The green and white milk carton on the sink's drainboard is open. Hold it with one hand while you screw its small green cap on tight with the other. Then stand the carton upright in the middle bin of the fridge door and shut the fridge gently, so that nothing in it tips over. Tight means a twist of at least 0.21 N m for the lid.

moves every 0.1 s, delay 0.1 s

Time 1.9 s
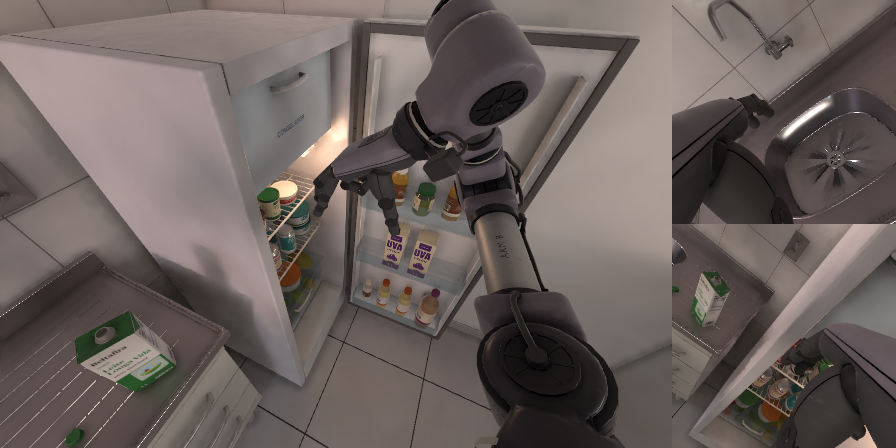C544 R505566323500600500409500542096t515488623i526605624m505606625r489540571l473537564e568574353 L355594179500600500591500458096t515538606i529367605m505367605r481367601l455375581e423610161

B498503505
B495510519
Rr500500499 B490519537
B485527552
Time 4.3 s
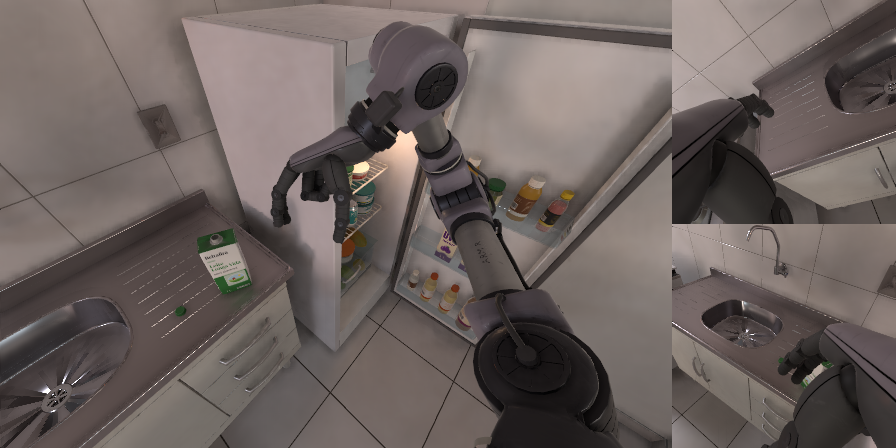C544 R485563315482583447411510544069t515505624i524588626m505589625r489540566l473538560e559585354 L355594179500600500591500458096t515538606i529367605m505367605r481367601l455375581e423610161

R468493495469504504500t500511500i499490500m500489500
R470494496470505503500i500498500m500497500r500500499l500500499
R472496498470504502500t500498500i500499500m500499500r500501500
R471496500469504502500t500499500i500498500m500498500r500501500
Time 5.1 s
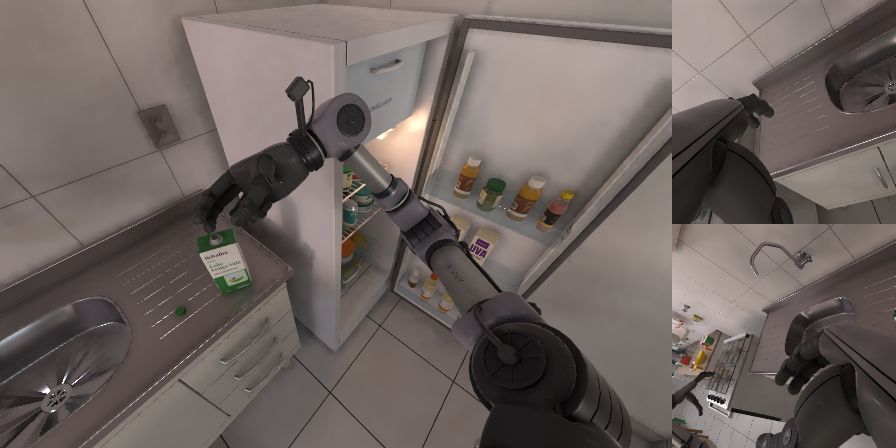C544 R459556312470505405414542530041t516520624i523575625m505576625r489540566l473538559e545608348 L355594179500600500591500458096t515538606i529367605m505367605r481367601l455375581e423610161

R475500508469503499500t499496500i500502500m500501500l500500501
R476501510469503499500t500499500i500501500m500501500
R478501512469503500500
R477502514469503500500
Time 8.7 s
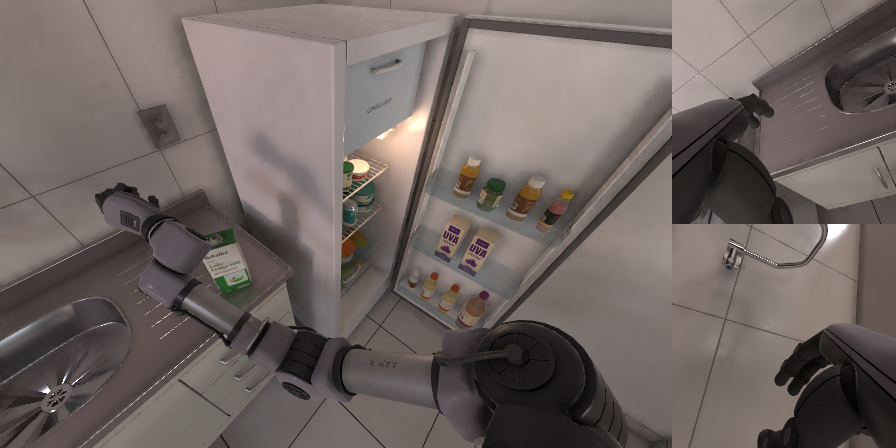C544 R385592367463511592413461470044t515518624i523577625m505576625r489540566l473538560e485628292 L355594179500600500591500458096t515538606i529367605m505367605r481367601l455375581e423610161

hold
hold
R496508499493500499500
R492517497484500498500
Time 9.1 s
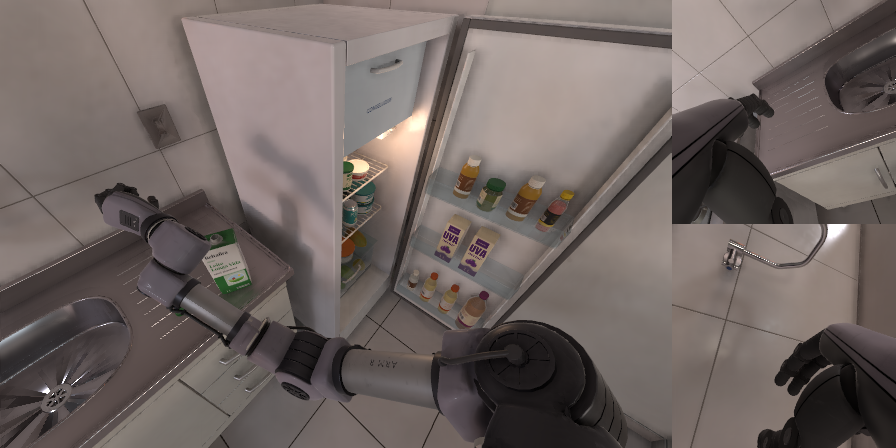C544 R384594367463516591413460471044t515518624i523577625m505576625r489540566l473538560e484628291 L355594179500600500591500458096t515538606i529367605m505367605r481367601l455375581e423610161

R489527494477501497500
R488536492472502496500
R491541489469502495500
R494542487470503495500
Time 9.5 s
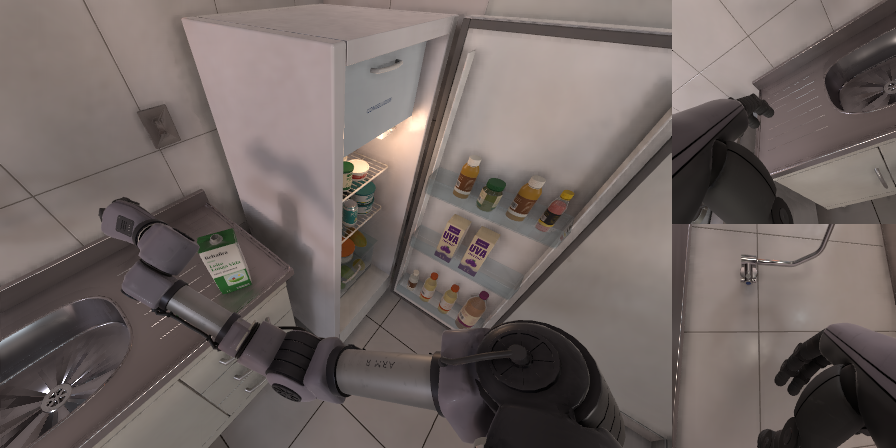C544 R380607364465547581411456487044t515518624i523577625m505576625r489540566l473538560e481625290 L355594179500600500591500458096t515538606i529367605m505367605r481367601l455375581e423610161

R498545485469504494500
R501545484470505493500
R505546483470506492500
R508545481471507492500
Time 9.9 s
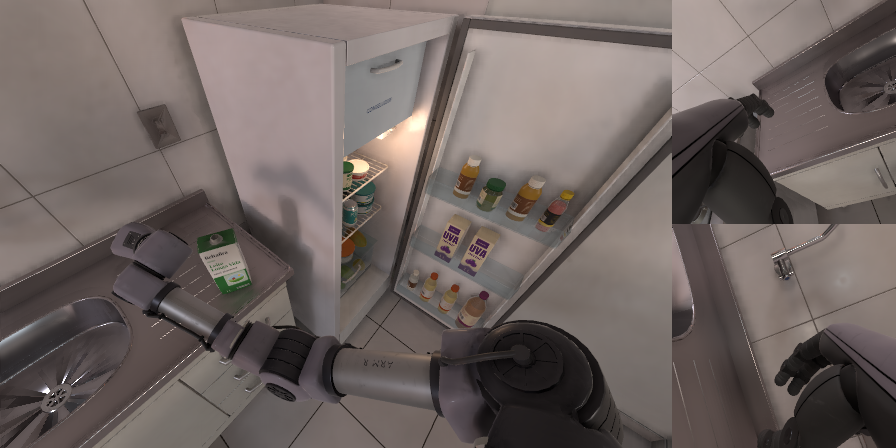C544 R380629356476581553407465512044t515518624i523577625m505576625r489540566l473538560e479622290 L355594179500600500591500458096t515538606i529367605m505367605r481367601l455375581e423610161

R511545479471509491500
R513542479474509491500
R513534482478508492500
R512526485482506493500
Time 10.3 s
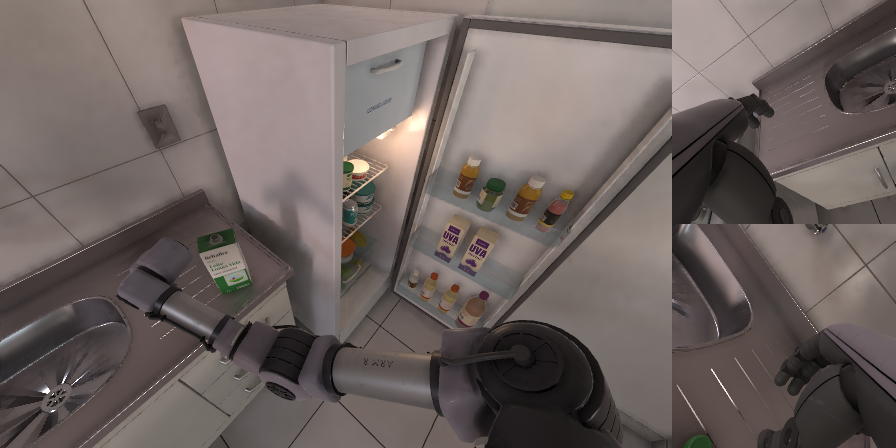C544 R385648345492598517407486535044t515518624i523577625m505576625r489540566l473538560e479622290 L355594179500600500591500458096t515538606i529367605m505367605r481367601l455375581e423610161

R508517489488504494500
R505511492492503496500
R503505496496502498500
R501502499
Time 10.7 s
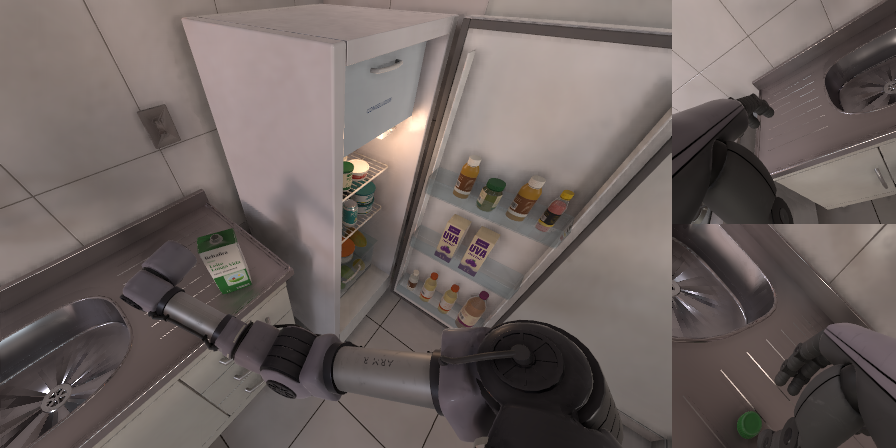C544 R389655340500600500409500542044t515518624i523577625m505576625r489540566l473538560e480622291 L355594179500600500591500458096t515538606i529367605m505367605r481367601l455375581e423610161

hold
hold
R500506499
R500513499
R499519498
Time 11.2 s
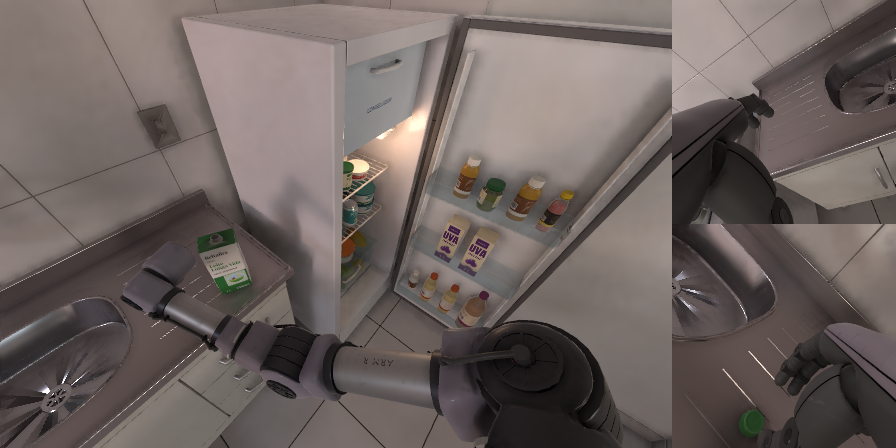C544 R389657340500600500409500542044t515518624i523577625m505576625r489540566l473538560e480623291 L355594179500600500591500458096t515538606i529367605m505367605r481367601l455375581e423610161

R499522498
R499521499
R500515500
R500510500
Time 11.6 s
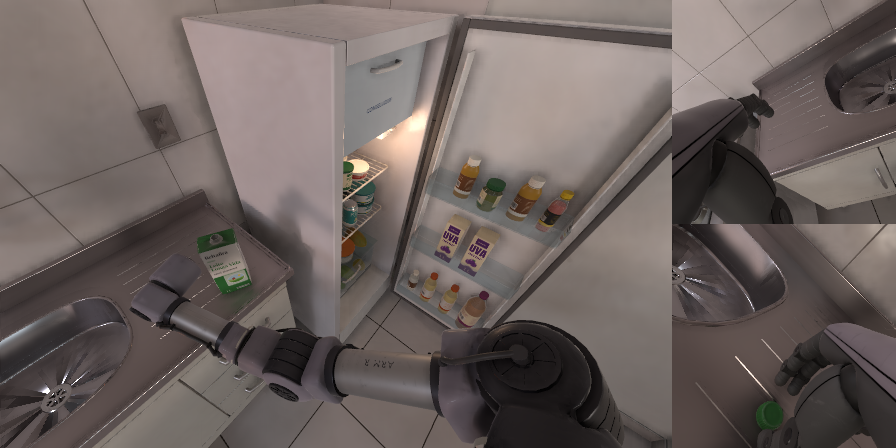C544 R388666339500600500409500542044t515518624i523577625m505576625r489540566l473538560e480624290 L355594179500600500591500458096t515538606i529367605m505367605r481367601l455375581e423610161

R500507500
hold
R501504500
hold
Rt499500500
hold
Ri500502500
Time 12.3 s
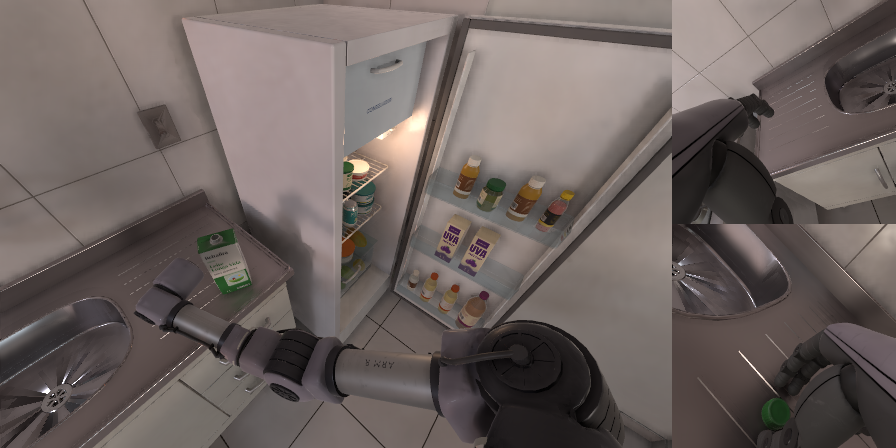C544 R388668340500600500409500542044t515517624i523575625m505576625r489540566l473538560e481624290 L355594179500600500591500458096t515538606i529367605m505367605r481367601l455375581e423610161

Rt499502500i500499500m500499500
Rt500505500i500495500m500495500
Rt500509500i499492500m500492500
Rt500512500i499489500m500489500
Rt500506499i500498499m500498499
Rt501520495i499493498m500493497r500501498l500500498
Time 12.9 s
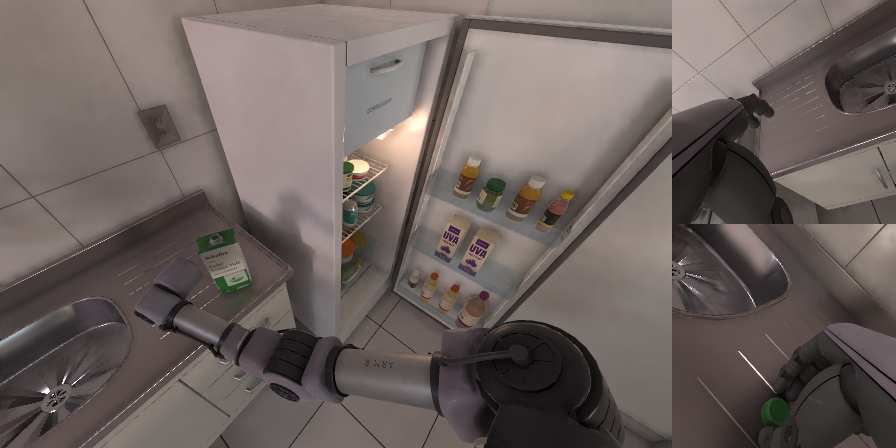C544 R388668340500600500409500542030t515521625i522566625m505566625r489540566l473538560e481624290 L355594179500600500591500458096t515538606i529367605m505367605r481367601l455375581e423610161

Rt503532490i499487496m500488495r500500497l500500497
Rt503533489i499485496m500486495r500500497
R501502499t502525491m500487496r500500497l500500498
R501495499t502526490i499486496m500486495r500500497l500500498
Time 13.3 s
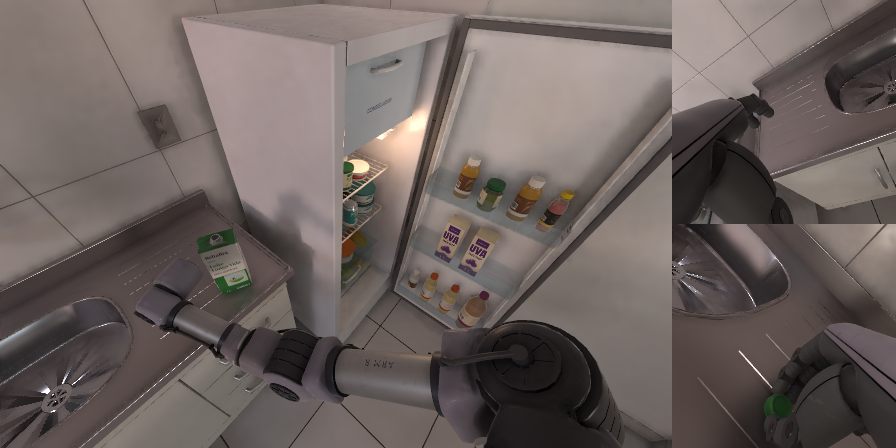C544 R388668340500600500409500542019t515531623i522565624m505565624r489540563l473538557e481624290 L355594179500600500591500458096t515538606i529367605m505367605r481367601l455375581e423610161

R501486499r500500497l500500498
R501477499500498500500t503523491i499487496m500487495r500500497l500500498
R502474498500496500500t503520493i499490497m500490496r500501497l500500498
R506479494501493501500t503516495i499492498m500492497l500501498
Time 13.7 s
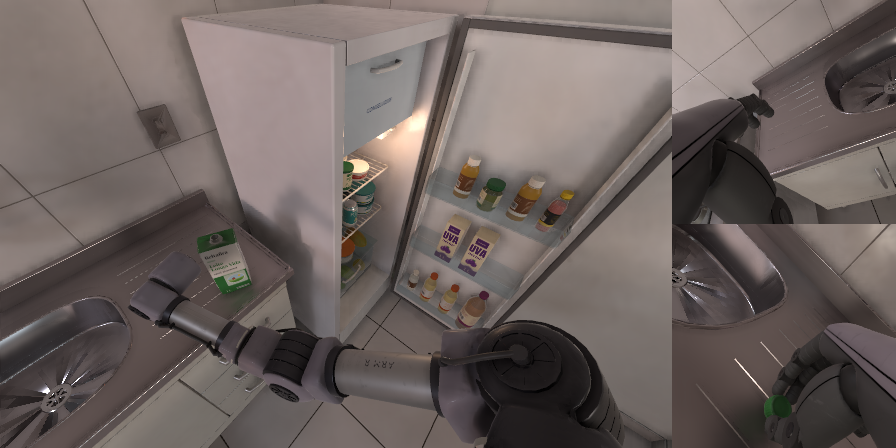C544 R389661339500600500408500540019t515531623i522564625m505565624r489540559l473538555e481624290 L355594179500600500591500458096t515538606i529367605m505367605r481367601l455375581e423610161

R510488490501489502500t502513496i500494498m500493497r500501498l500501498
R515495487502486502500t501511497m500494498r500501498l500501498 L500501500500499500500
R517496486502483503500t500510497i500495498 L500503501502497501500
R518498486502482503500t500509498i500495499r500501499l500501499 L500509503505490504500
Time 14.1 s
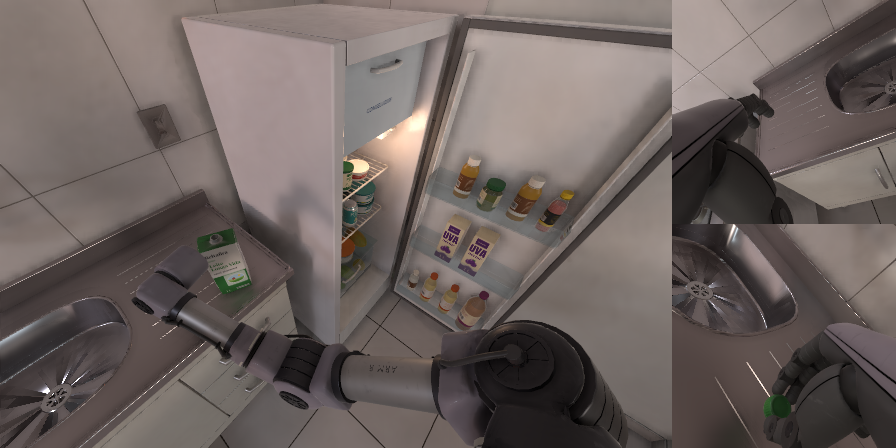C544 R394656335496600503403496523020t515530623i522564624m505565624r488542557l473539552e484629289 L355594180500600501591500459096t515538606i529367605m505367605r481367601l455375581e423610161

R520499486503482503500t501512497i500495499r500501499l500501499 L501515505509483507500
R521499487503483504500t502515495i499493498m500492497 L503519507512480509500
R520499487502483504500l500501499 L504520507514479511500
R521500487502482504500t502516495i499491498m500491497 L505520506516478511500
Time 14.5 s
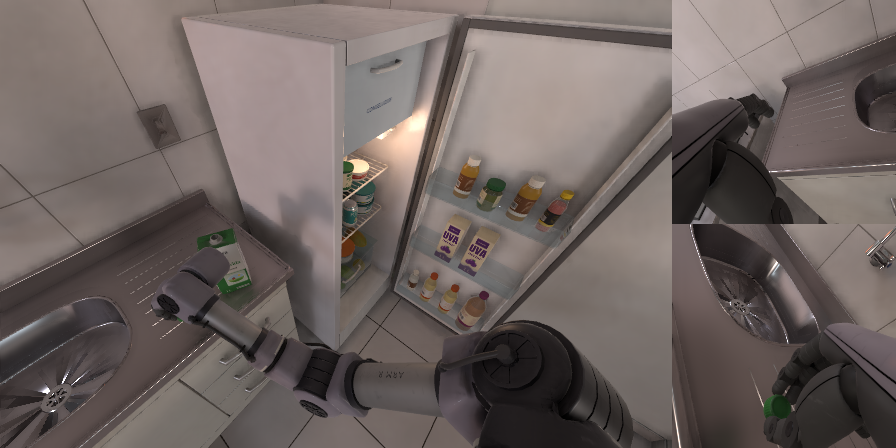C544 R403655328488599506401489493020t515530623i522564625m505565624r488543555l472540551e494639287 L355602183484597516598518490096t515538606i529367605m505367605r481367601l455375581e432625158

R521500488502482504500m500490497 L507521504518479511500
R522499487503482504500t501517496 L508522503519479511500
R522499487503483504500t501516496 L509522502519480511500
R521499487503483505500t501515496i499493498m500492497 L509522500520481511500
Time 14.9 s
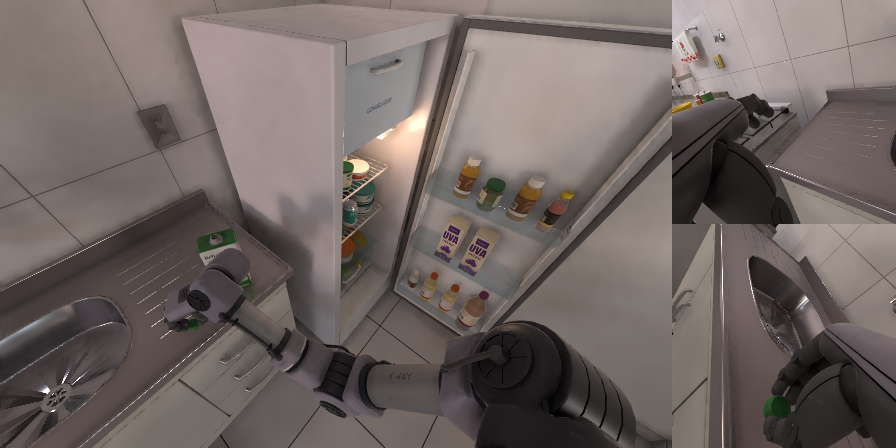C544 R412654322480598507407484466020t515529624i522564625m505564625r488543555l472540550e503645288 L357610185460586533591532528096t515538606i529367605m505367605r481367601l455375581e447640155

R522499487503482505500t501512496i500494498m500493497 L510523499521482511500
R522499486503482504500t500509497i500496499m500495498 L512524498521483512500
R522499486504483504500t500507498i500497499m500496498 L513523498520483512500
R522499485504483505500m500496499 L513522498520484511500
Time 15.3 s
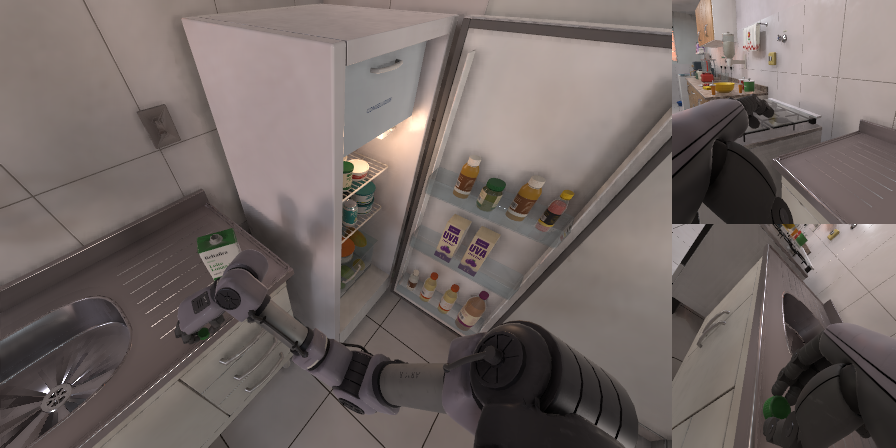C544 R422654316471596507421480442021t515528624i522564625m505564625r488543555l472540550e512650290 L362619184436564543573532560096t515538606i529367605m505367605r481367601l455375581e467652157

R523499485504483505500t501509498m500495498 L514522498520486511500
R522499485504483504500t501511497i500496499 L515521498519487510500
R522499486504483504500m500494498 L514520498518488509500
R522498486504483505500 L513519499517489509500
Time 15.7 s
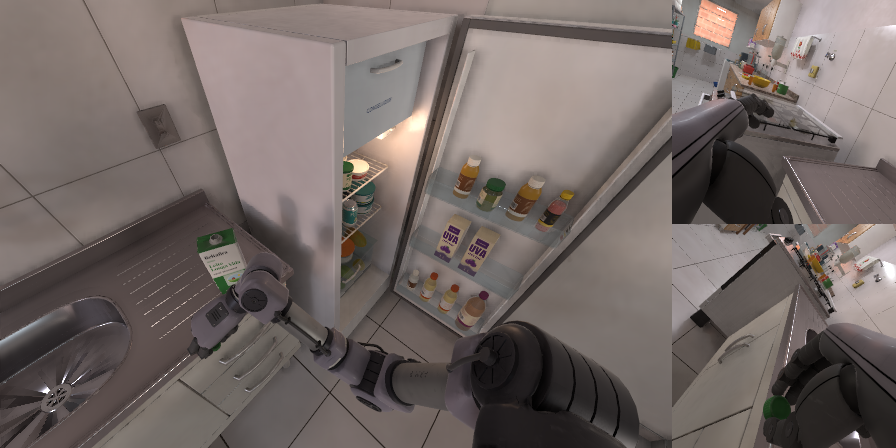C544 R431653309463593506440480423020t515529624i522564625m505564625r488543555l472540550e521653292 L367627183420541543554521581096t515538606i529367605m505367605r481367601l455375581e484658161

R523498486504483505500i500495499 L513518500516490508500
R523499486504483505500 L513517500515491508500
R522499486504483504500 L512515500514492508500
R518499488503486503500 L510513501512494507500
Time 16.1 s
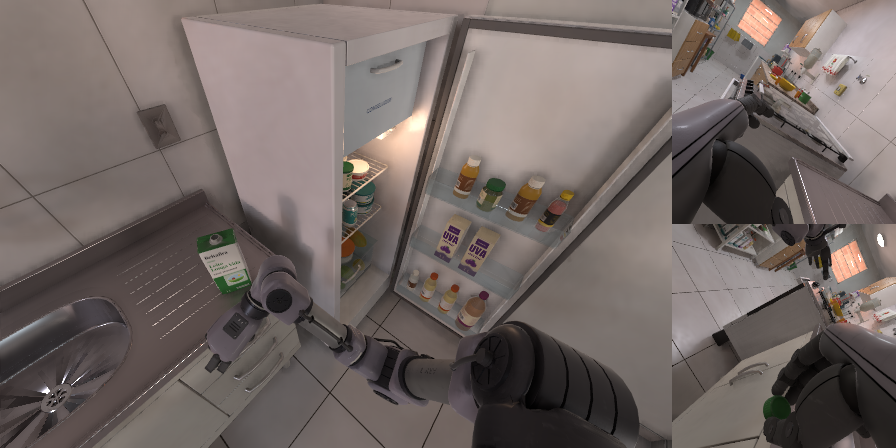C544 R441652302455589502463483409020t515529624i522564625m505564625r488543555l472540550e530654296 L373634183410521538540507591096t515538606i529367605m505367605r481367601l455375581e495660164

R514499491502489503500 L508510501509496505500
R509500494501492502500 L506507501506498504500
R506500496501495501500 L504505501504499502500
R503500498t501509498i500496499 L502502501502499501500
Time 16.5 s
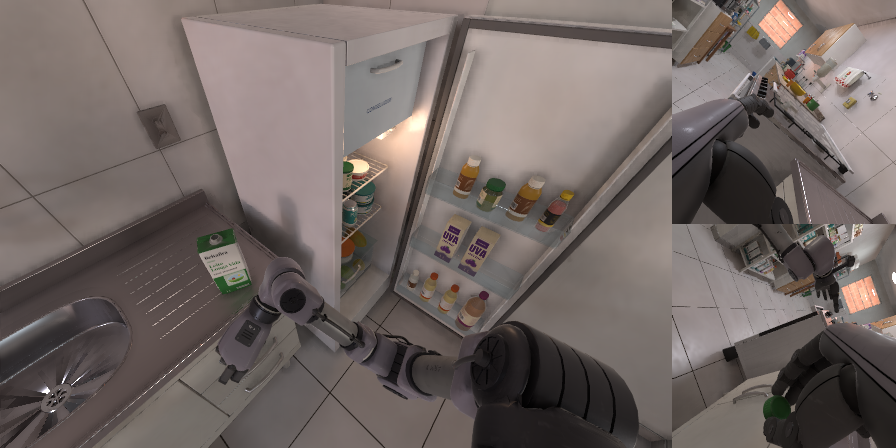C544 R445651299452588498475485404020t515529624i522564625m505564625r488543555l472540550e534654297 L376637183407512536536500593096t515538606i529367605m505367605r481367601l455375581e499660164

R501500500500499500500
L500500500
hold
B500499499
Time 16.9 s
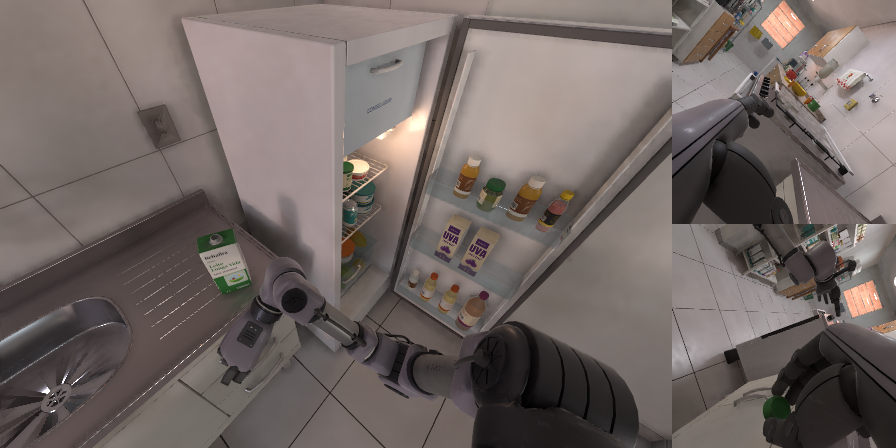C544 R446651299452587498476485404021t515528624i522564625m505564625r488543555l472540550e534654298 L376637184407511535535500593096t515538606i529367605m505367605r481367601l455375581e500660165

Rm500495498 B500496493
B501490483
Rt501509498 B501482471
B501475459
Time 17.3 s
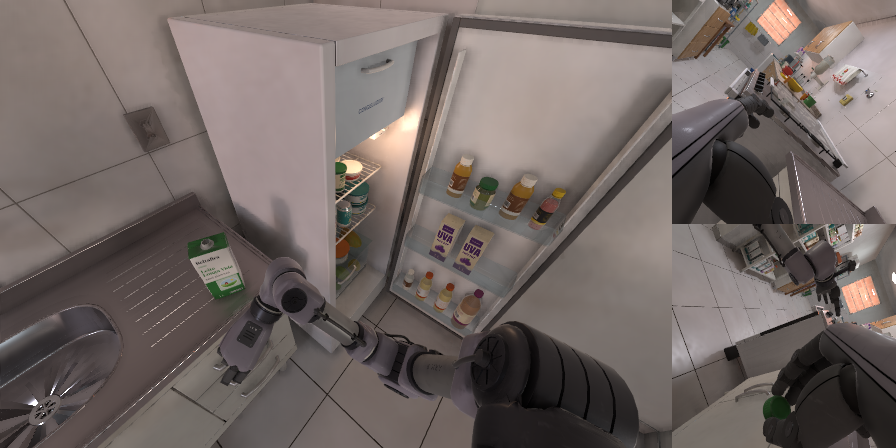C544 R446651299452587498476484404021t515528624i522564625m505564625r488543555l472540550e534654298 L376637183407511535536500593096t515538606i529367605m505367605r481367601l455375581e500660165

B501469448
B501464440
B500459433
B500455427
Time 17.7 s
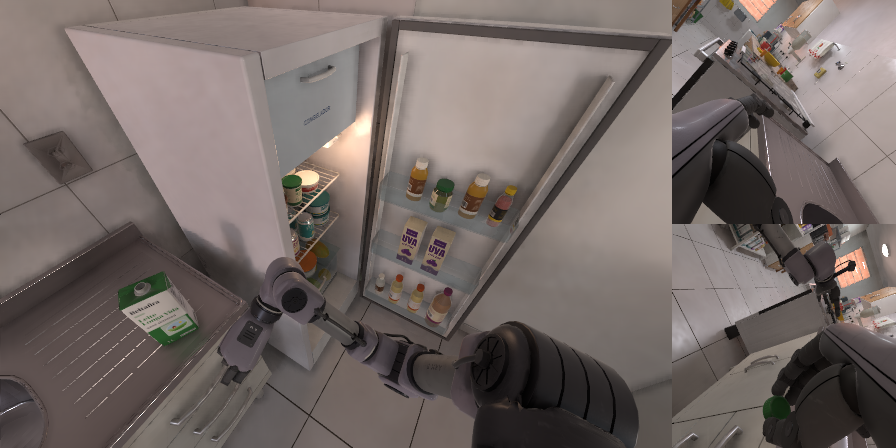C544 R446651299452587498476484404021t515528624i522564625m505564625r488543555l472540550e531654296 L376637183407511535535500594096t515538606i529367605m505367605r481367601l455375581e500660162

B500455426
B500454424
B500456427
B500457429
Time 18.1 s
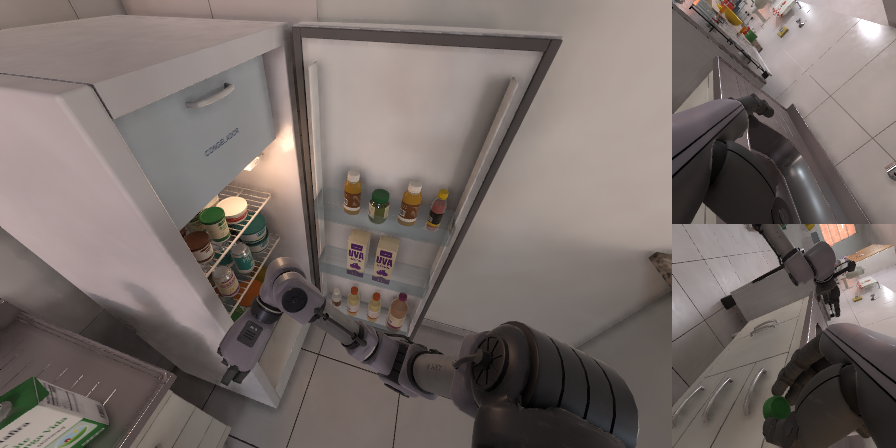C544 R446651299452587498476484404021t515528624i522564625m505564625r488543555l472540550e534654298 L376637184407511535535500594096t515538606i529367605m505367605r481367601l455375581e499660165

B500460434
B500465442
B501470450
B501477461
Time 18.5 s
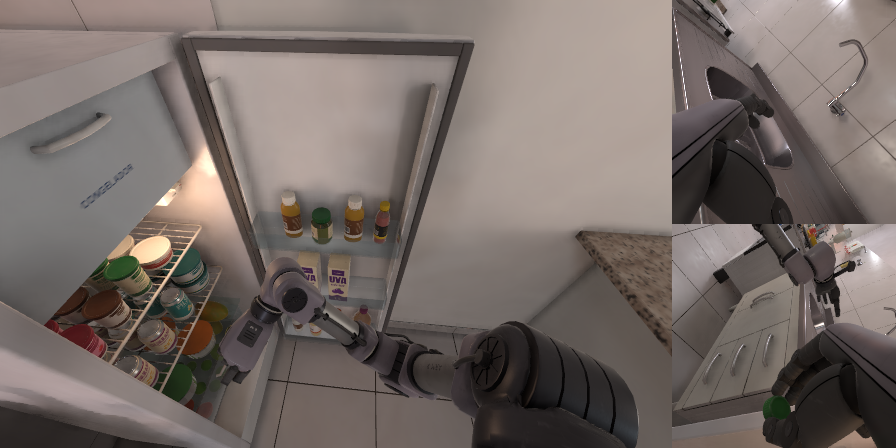C544 R446651299452587498476484404021t515528624i522564625m505564625r488543555l472540550e534654298 L376637184407511535535500594096t515538606i529367605m505367605r481367601l455375581e499660165

B501483471
B500490483
hold
hold
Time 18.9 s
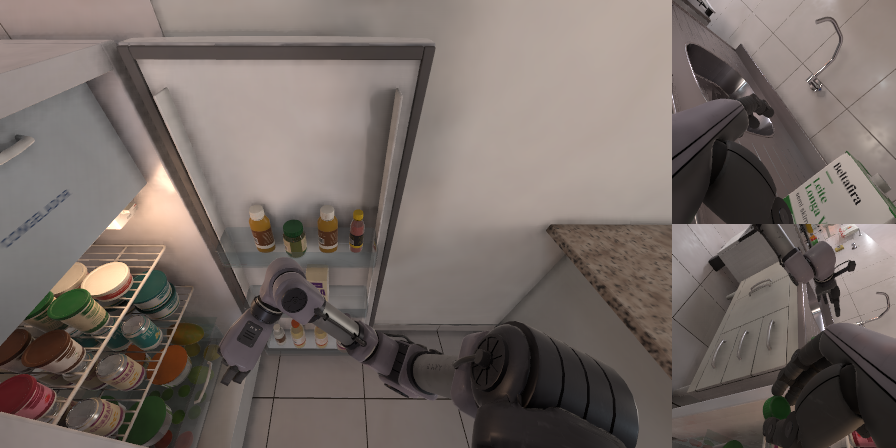C544 R446651299452587498476485404021t515528624i522564625m505564625r488543555l472540550e534654298 L376637184407511535535500594096t515538606i529367605m505367605r481367601l455375581e499660165

hold
hold
hold
hold
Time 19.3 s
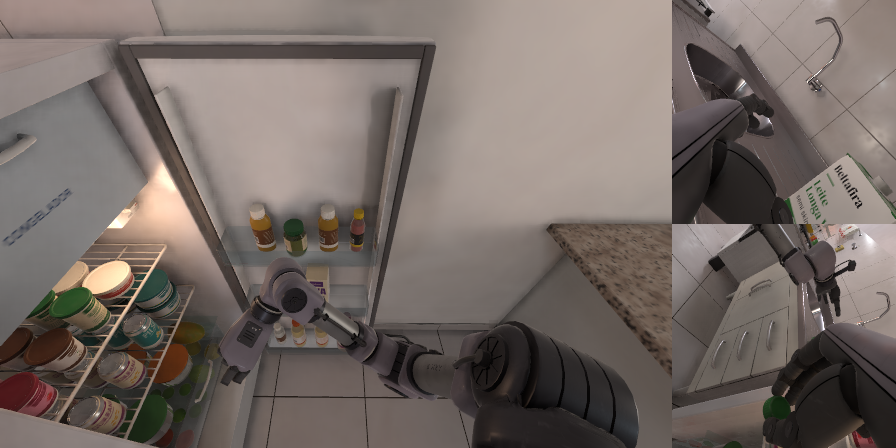C544 R446651299452588498476485404021t515528624i522564625m505564625r488543555l472540550e534654298 L376637184407511535536500593096t515538606i529367605m505367605r481367601l455375581e499660165

hold
L500499500t500499501i500504504m500503503r500503503l500502503
L500498500t500495504i499508507m500506506r501507506l501505506
Rt500508498i500497499 Lt500492507i499511509m500509509r501510509l502507509
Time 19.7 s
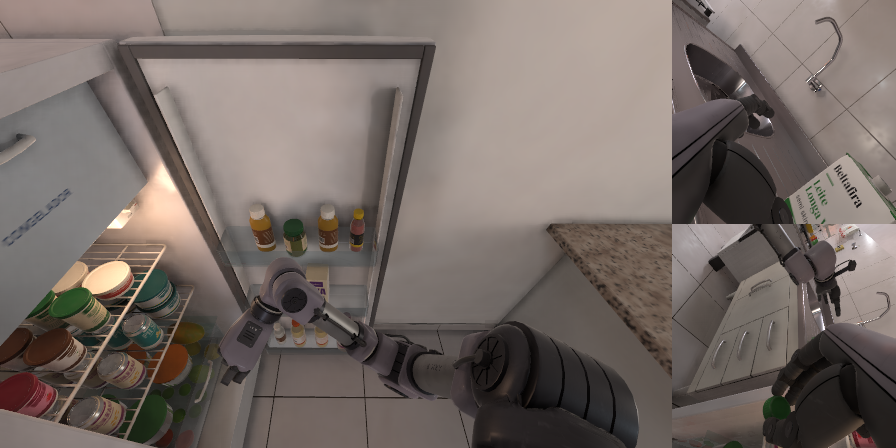C544 R446651299452588498476485404021t515528624i522564625m505564625r488543555l472540550e534654298 L376637184407511535536500593096t515537607i529371608m505369608r481369604l455377584e499660165

L499498500t500490509i499511509m500511509r501511509l502509510
Lt500489507i499511508m500512508r501511509l502509509
L500499500t500490505i499511507m500512508r501511508l502510509
Rt500510498i500496499m500494497 Lt500491504i499506504m500505504r500505503l501504504
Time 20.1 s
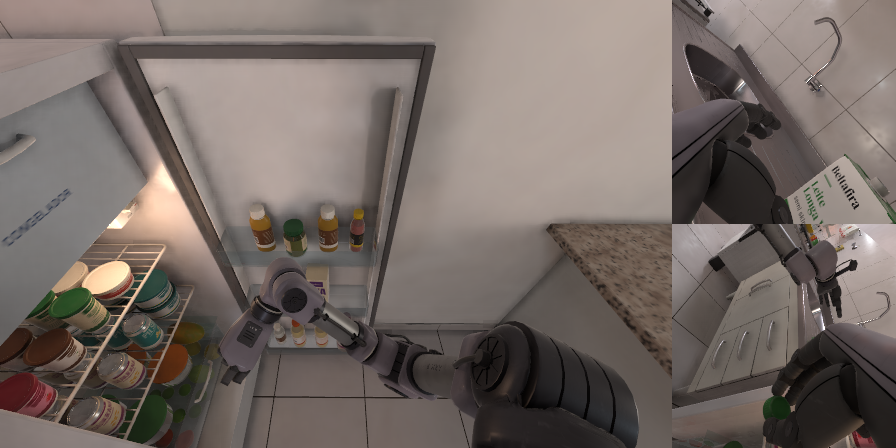C544 R446651299452588498476485404021t515528624i522564625m505564625r488543555l472540550e534654298 L376636184407511535536500593096t515525617i527385618m505383619r483383615l458388596e499660165

Li500504502m500504503r500505503l501505503
Lt500502500m500500499
Lt500495502i500508503m500505501
Lt500504498i500500501m500502501
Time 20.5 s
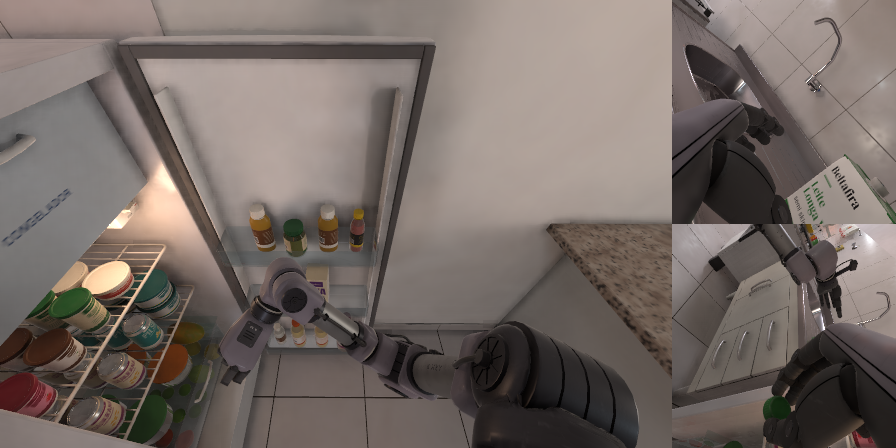C544 R446651299452588498476485404021t515528624i522564625m505564624r488543555l472540550e534654298 L376636184407511535536500593096t515521620i526390621m505386620r483387618l460395601e499660165

Rt501509498i500497499 Lt500501498i500499500
L499500500
L492499503500501500500t500499499
L484499506t500498501i500502500m500501500
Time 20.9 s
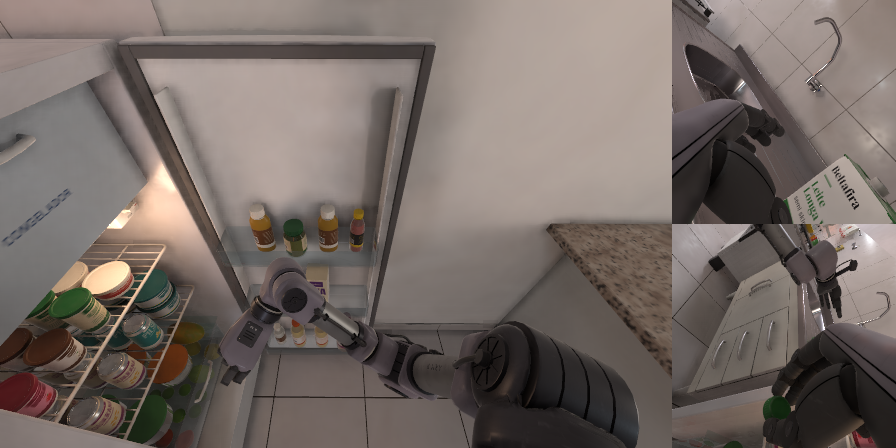C544 R446651299452588498476485404021t515528624i522564625m505564624r488543555l472540550e534654298 L375636184407511535536500593096t515521618i527389621m505388622r483388618l460395601e499660165

L476499510500502500500t500488504i500507502m500504501
L471499513t500498501i500499500m500499500
L470499514t500496501i500501500m500501500
L471499515t500505499i500496499m500498500l500499499
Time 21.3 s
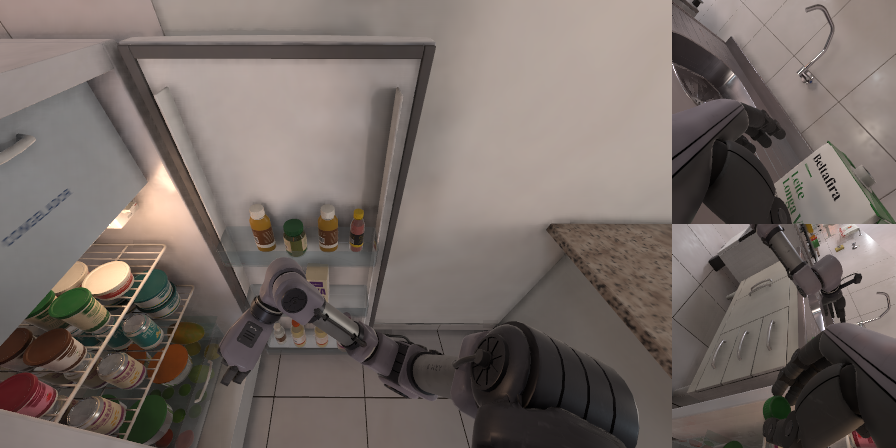C544 R446651299452588498476485404021t515528624i522564625m505564624r488543555l472540550e534654298 L364636189408511538538500593096t515514620i526391622m505389622r483388618l460395601e490660168

L477500512m500499500
L484500509500501500500
L490500505l499496497
L494500503
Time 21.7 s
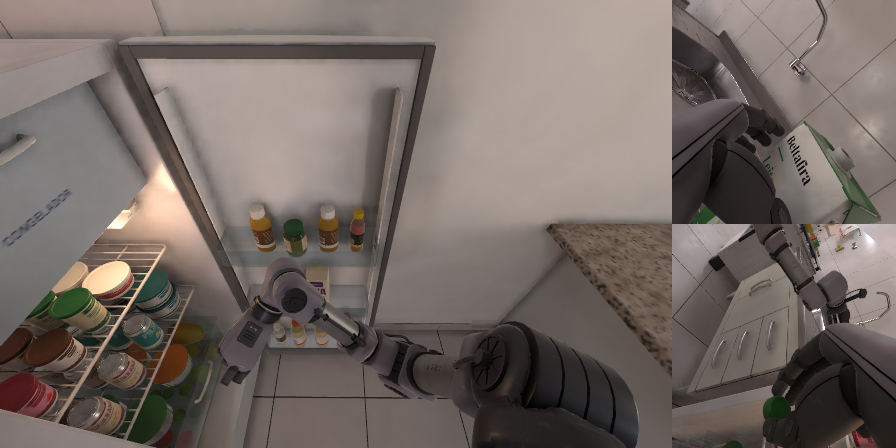C544 R446651299452587498476485404021t515528624i522564625m505564624r488543555l472540550e534654298 L355635193408511538538500592096t515518620i527389621m505388622r483388618l460397603e480658173

hold
hold
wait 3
Lt500496502i500504502m500503502r500503502l501504503
Lt500493504i499507504m500507503r501506503l501507504
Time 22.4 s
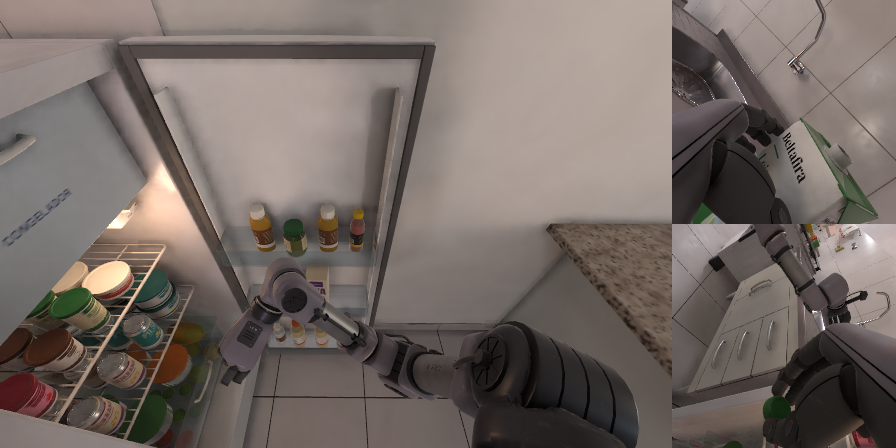C544 R446651299452588498476485404021t515528624i522564625m505564624r488543555l472540550e534654298 L354636194408511538539500592096t515518620i527389621m505388622r483388618l460396602e479657174

Lt500490504i499510504m500510503r501509503l502509505
Lt500489503i499511503m500511502r501511502
Lt500490501i499509501m500511500r501510501
Lt500494501m500511500r501510500l501503501
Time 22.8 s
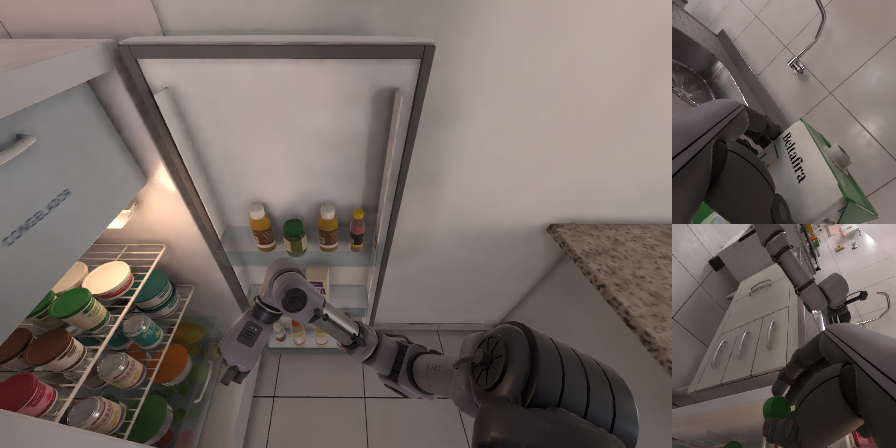C544 R446651299452588498476485404021t515528624i522564625m505564624r488543555l472540550e534654298 L354636194408511538539500592093t515507624i525400626m505399626r484399622l462405607e479657174

Lt500501500i500501501m500499500r500505500l500501500
Lt500488503i500507502m500500501r500502500
L500500500t501474502i499514502m500503500r500504500
Lt501469502i499517502m500507500
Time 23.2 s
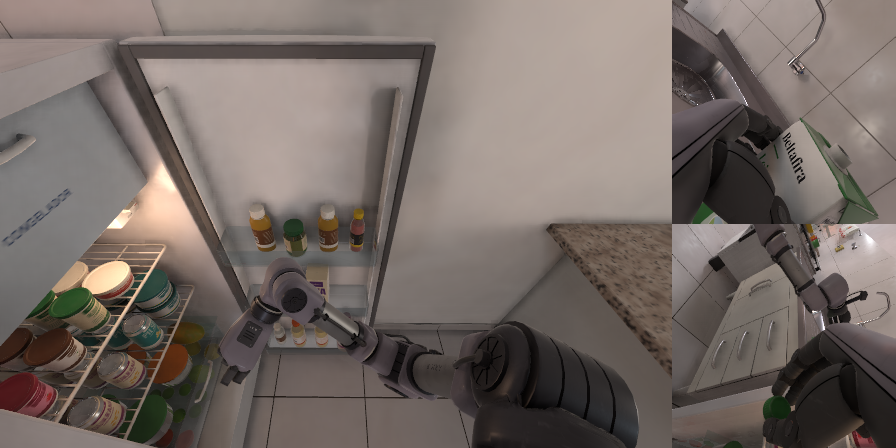C544 R446651299452588498476485404021t515528624i522564625m505564624r488543555l472540550e534654298 L354635194408511538539500592089t515506624i525403626m505403626r485404622l462407607e479657174

L499495500t501468502i499519500m500511499r500505501
L499487500t501466502i499520500r500506501l501503502
L499478504500502500500l501505502
L498474510500505500500t506465502i499517500r500505500
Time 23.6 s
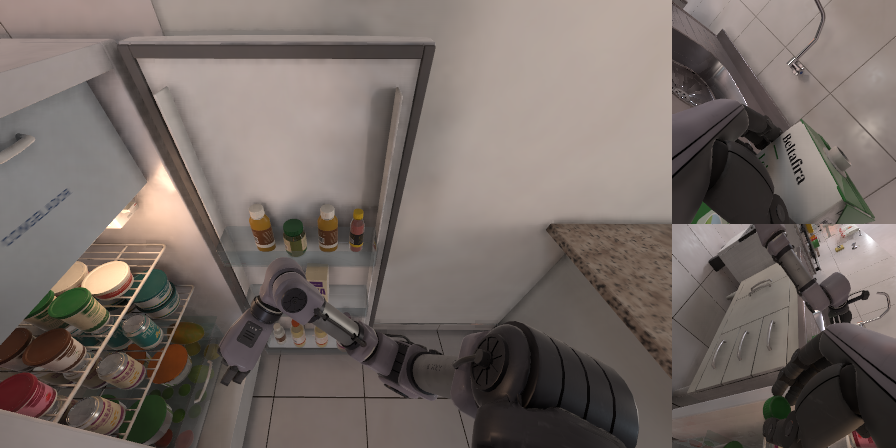C544 R446651299452588498476485404021t515528624i522564625m505564624r488543555l472540550e534654298 L354632194409512539539500592083t512504625i525407626m505406625r485404622l462407607e477657176

L497477517500509501500t506466502i499517500
L497484523500513501500
L497492525500514500500
L497495527500515500500r500505501l500501501
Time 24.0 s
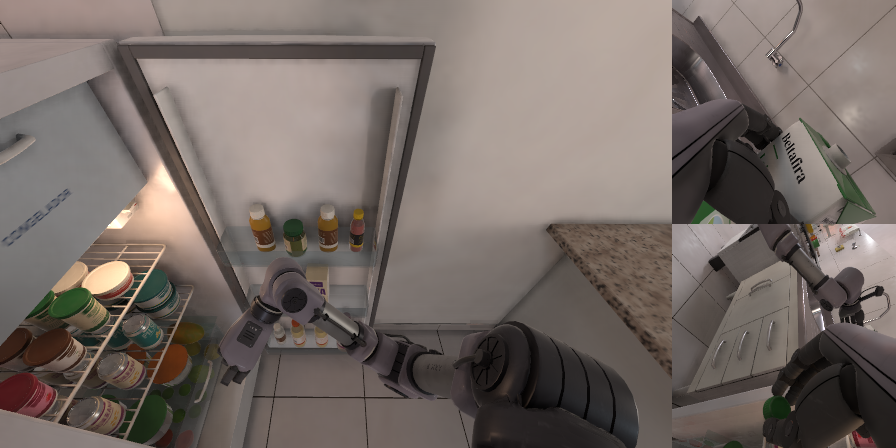C544 R446651299452588498476485404021t515528624i522564625m505564624r488543555l472540550e534654298 L353625203416512553553500585083t514504625i525406625m505406625r485405621l463409608e476656180

L497497528500515500500
L497498529500515501500
L497498527500513501500r500505500l499501500
L498499522500510500500t504467502r500504500l499500500
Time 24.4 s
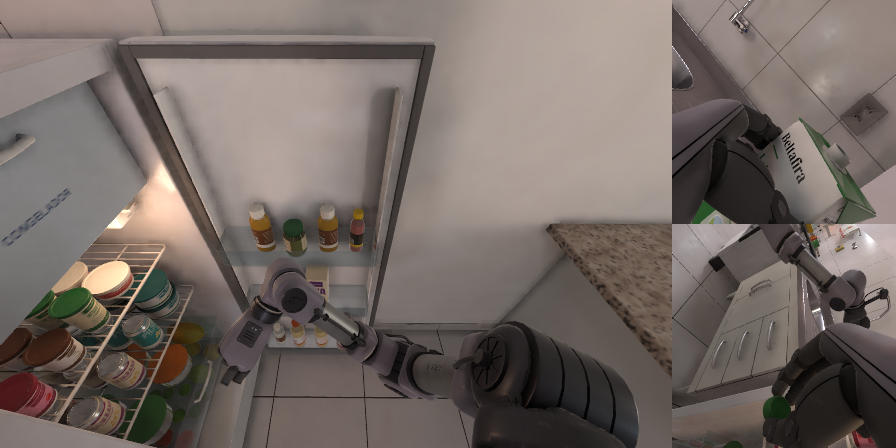C544 R446651299452588498476485404021t515528624i522564625m505564624r488543555l472540550e534654298 L352624216429511570570500571083t514504625i525406625m505406625r485405622l463410609e474654184

L498499516500508500500r500504500l498500500
L499499511500505500500r500505500l498499500
Rt500510497m500495498 L499499506500503500500t504466502i499518501r500505500l498500500
Li499518500r500505500l498500500
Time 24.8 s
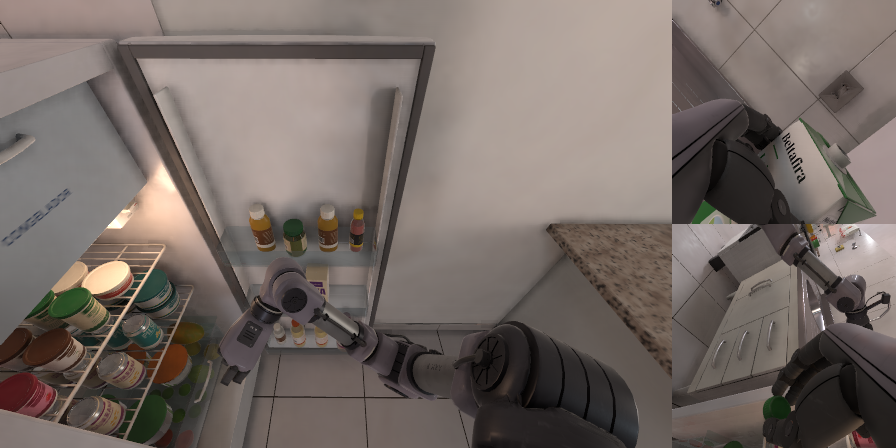C544 R446651299452588498476485404021t515528624i522564625m505564624r488543555l472540550e534654298 L352624223437512577577500564084t515504625i525406625m505406625r485405622l463409608e473654186

Li499518501r500505501l498500500
Rt501511497 Lt504467501i499518500r500505501l498500500
Rt501512497i500495499m500493498 L500499500i499518500r500505501l498500500
Rt501513497 Li499519500m500510500r500504500l498500500 B500504504
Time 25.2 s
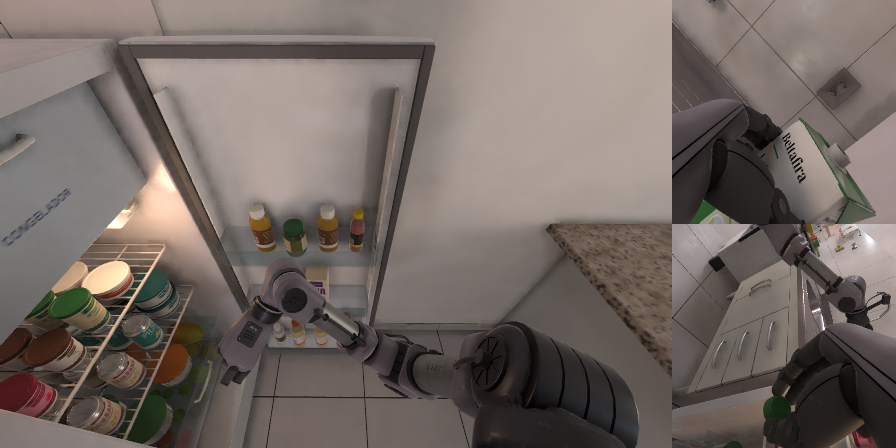C544 R446651299452588498476485404020t515529624i522564625m505564624r488543555l472540550e534654298 L352624223437512577578500563083t515504625i525406625m505405625r485405622l462408608e473654186

Lt503468501i499519500r500504500l498500500 B500513515
Li499519501r500504500l500502501 B499526531
Rt501511497i500496499 B498540547
Rt501509498m500494498 Li499518501r500505500 B498550558
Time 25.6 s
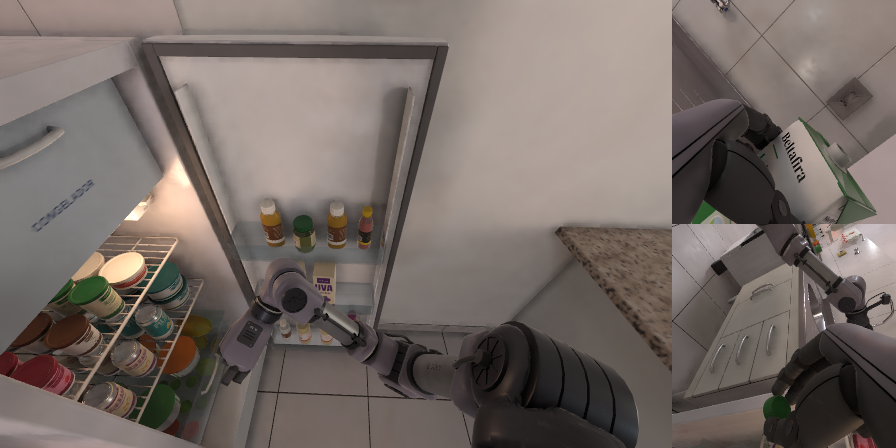C544 R446651300452588498476485404020t515529624i522564625m505564625r488543555l472540550e534654297 L352624224437511577578500563083t516504625i525406625m505405625r485405622l462408608e473654186

Rt501508498i500497499 B497557566
Rt501507498m500495498 B496559568
Ri500498499 B496558567
Rt500507498 Lt502468501i499519500r500505501 B497552561
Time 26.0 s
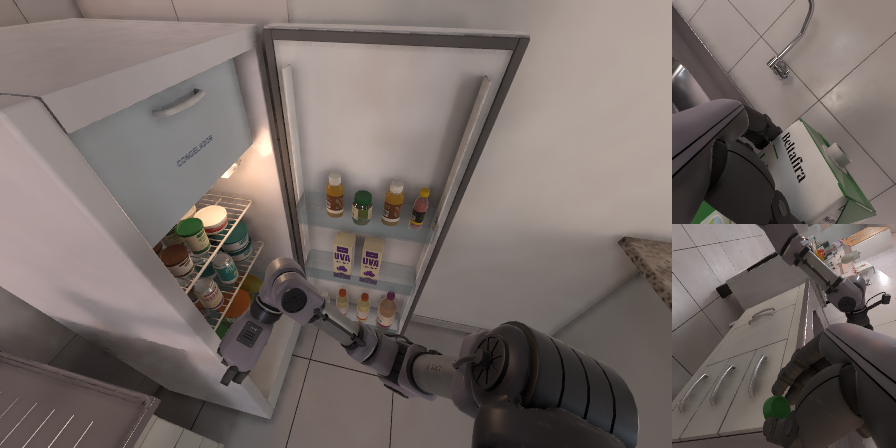C544 R446651299452588498476485404021t515529624i522564625m505564625r488543555l472540550e531654295 L352624223437512577578501563083t515504625i525406625m505405625r485405621l463408608e473654182

Rt500508498i500497500 Li499519500r500506501 B497545554
Rt500511497i500496499m500494497 Li500519500r500505501 B498535541
Rt501512497i500495499m500493497 Li500518501r500505500 B499522526
Ri500495499 Lt504468502i500518501r499504500
